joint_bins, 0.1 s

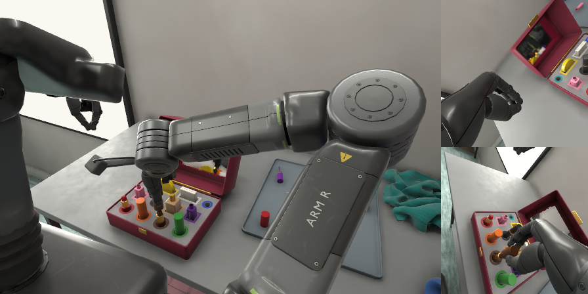R joints 140 22 -102 128 81 -58 76, 378 41 135, 1 0 -100, 78 62 0, 15, tips 15 31 124, 24 61 126, 6 61 125, -10 43 56, -22 42 51. L joints 120 71 -74 109 97 -82 15, 483 298 223, -1 0 -100, -89 45 0, 0, tips 15 -42 124, 23 -50 125, 6 -50 125, -10 -41 61, -22 -40 55. Torso joints 145. Base. Camera -7 -254 559, 80 29 -53, 34 -94 0

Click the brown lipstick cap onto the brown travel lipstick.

127 128 127 129 125 128 130 1 128 128 128 128 128 128 128 128 128 128 128 128 128 128 128 128 128 128 128 128 128 128 0 128 128 128 128 128 128 128 128 128 128 128 128 128 128 128 128 128 128 128
